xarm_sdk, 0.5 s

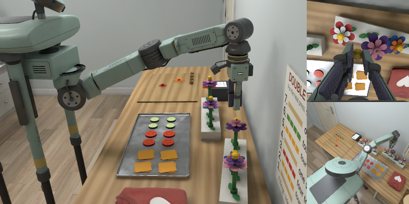R 863 -42 1037, 0 0 -100, 23 -97 0, 16. Base. Camera 866 -1030 1479, -26 88 -40, 96 25 -7
arm.set_servo_cartesian([862.5, -42.2, 1037.3, 180.0, 0.0, 13.4])
arm.set_gripper_position(112)
base.move(0.0, 0.0, 0.0)

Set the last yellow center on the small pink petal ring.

arm.set_servo_cartesian([866.5, -86.0, 1025.3, 180.0, 0.0, 13.3])
arm.set_gripper_position(62)
base.move(-0.1, 0.2, 0.0)
